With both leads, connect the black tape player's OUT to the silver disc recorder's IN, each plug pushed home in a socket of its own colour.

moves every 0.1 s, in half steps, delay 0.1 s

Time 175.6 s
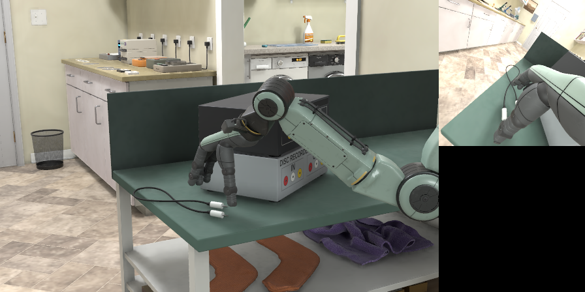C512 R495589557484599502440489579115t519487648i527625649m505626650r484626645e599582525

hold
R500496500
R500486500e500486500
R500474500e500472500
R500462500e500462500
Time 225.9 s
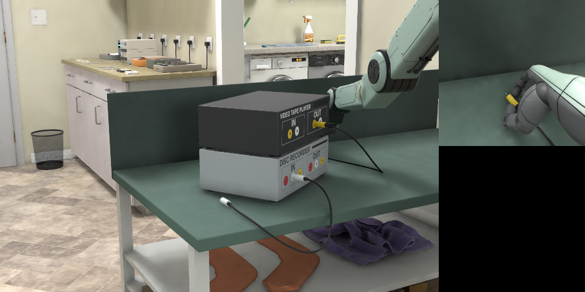C512 R564607704458590510521500598012t523534628i524578630m508553589r487548579e601528589

hold
Ri499501500
Ri499500500
Rt499503501i500496501
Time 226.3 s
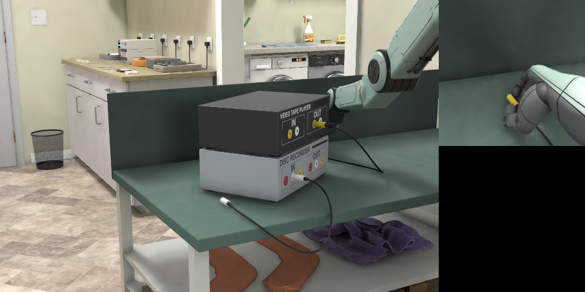C512 R564607704458590509521500598012t523534628i523578630m508553589r487548579e601528589

R499508499t499504501
R499506499i500495500
Ri501495500
Rt500502500i501494500
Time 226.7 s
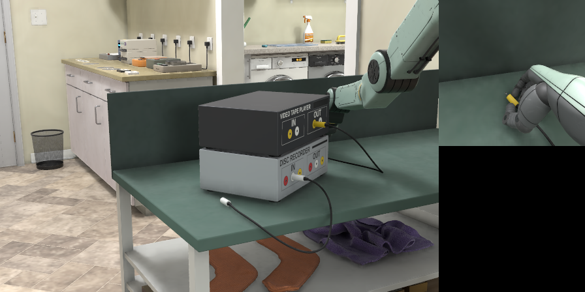C512 R564607704458590509521500598007t523537629i524574631m508553589r487548579e601529589

Rt499498500i500499500
Rt500502499i500497498m500500499r500500499
Rt500506497i501494496m500500496r500500496
Rt501509496i502492495
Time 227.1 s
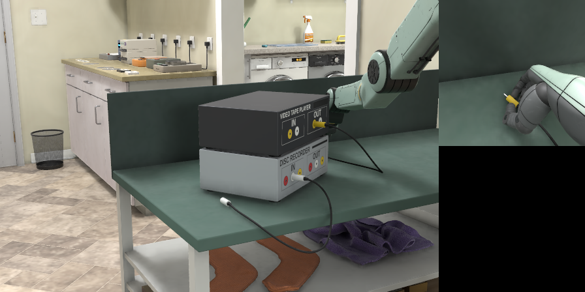C512 R564607704458590509521500598006t523537628i524571630m508553589r487548579e601529589

Rm500500496r500500496
Rt501509498i501492497m500500496r500500497
Rm500500496r500500497
R500498500m500500496r500500497
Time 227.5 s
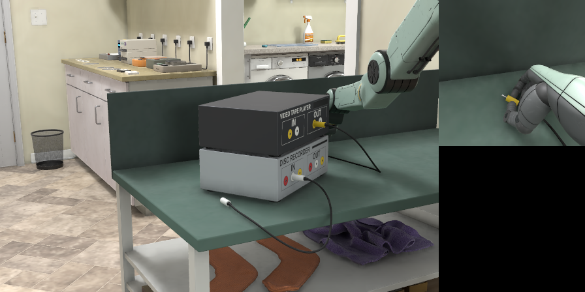C512 R564607704458590509521500598001t523540626i525569629m508553583r487548574e601529588

R501490499t501509497i502491496m500500496r500501497
R509482492t501507498i501492497r500501497
R523474481496500501500t501504499i501495498m500500497r500501497
R532472464493500504500m500501497
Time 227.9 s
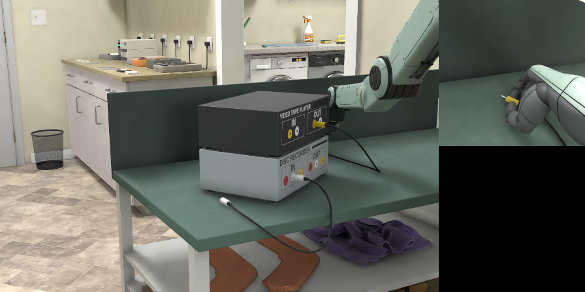C512 R565605703458591509522500598001t522541627i524569631m508553579r487549570e601532586

R534476449490502510500t502505499r500501498
R533482439487502512500t502506498i501493496r500502499
R534478437490502512500t502508497i501492496
R541472436494504511500i502491495
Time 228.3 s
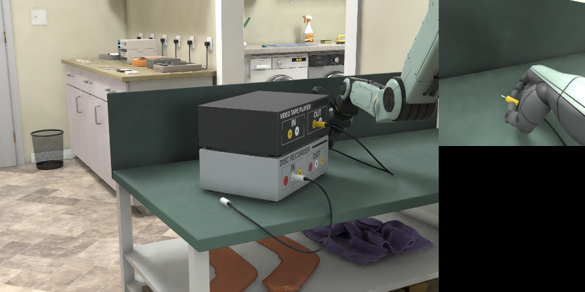C512 R572599691453588503523509597002t522540628i524568631m508554576r487551568e607543575

R546466432496504510500t502509496
R551458429497502511500
R556454425497502511500t502510496i501490495
R556452425496502510500r499501499
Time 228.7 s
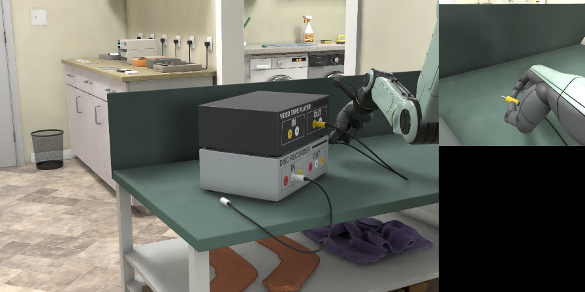C512 R583591676446584503525512596001t522541627i525568631m508554576r487551568e613553561

R556448425497502508500
R554446424498502507500
R551446424498500507500
R549446423497500508500
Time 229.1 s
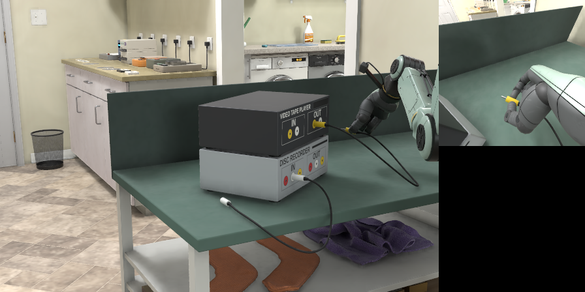C512 R594579659442581504527514595001t522541628i524568631m508554576r486552567e618560547

R547446422496502507500
R543448420494502506500
R539448416494502506500
R533450413494504506500
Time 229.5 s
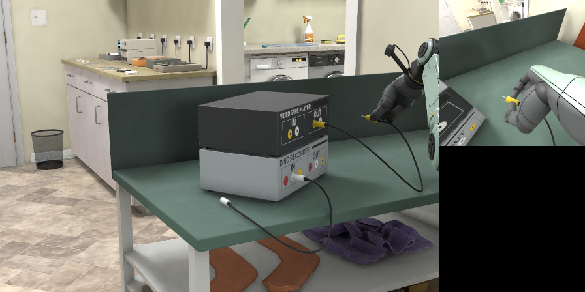C512 R604568642438578504529518594001t522541628i524568631m508554576r486552567e620563537

R525452410491504503500
R512458406490504501500t503510497
R497470404487506501500
R476490405483508500500
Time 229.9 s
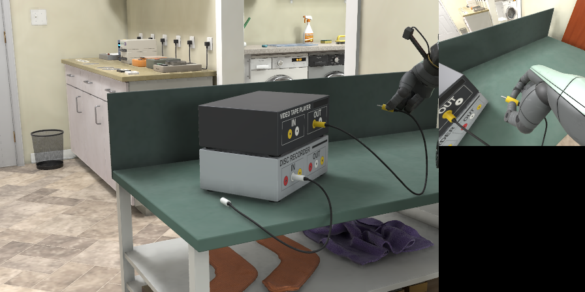C512 R608558622437577503533523592001t522541628i524568631m508554576r486552567e621565529

R457508411480508497500
R440528425480506497500
R429544440480506497500
R423554454482504495500
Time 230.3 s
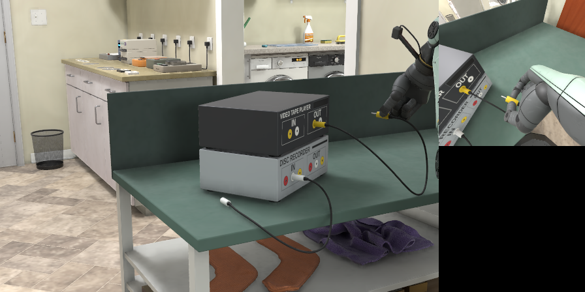C512 R598561603439579497539534586001t522541628i524568631m508554576r486552567e617566516

R423560465482504495500
R423566474483504497500
R424568481484504498500
R424572487486502500500
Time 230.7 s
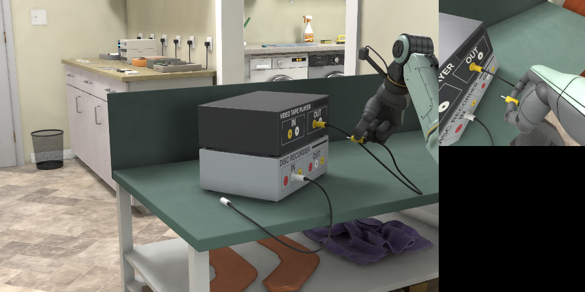C512 R581575596441580489544543579001t522541628i524568631m508554576r486552567e616566506

R429570493489502500500t501510495i502489494
R442564497490504498500
R458552499492502500500
R479528501
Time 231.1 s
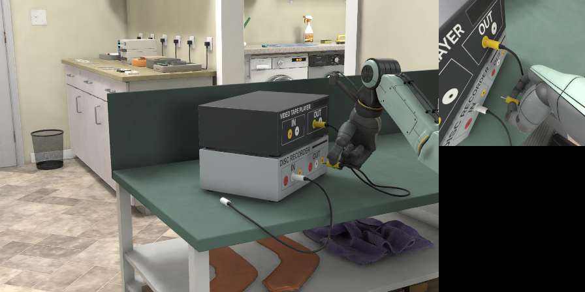C512 R567589594442580483546549574000t521542628i524568631m508554576r486552567e618566505

hold
Rt503509496
Rt502506498i501492496m500500499
Rt502504499i501494497
